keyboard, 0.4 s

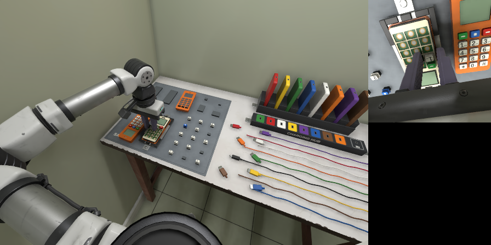R -125 478 422, 0 100 0, -92 0 38, 22. Base. Camera 513, 0 74 68, 100 0 0

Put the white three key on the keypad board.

> d9 r12 s7
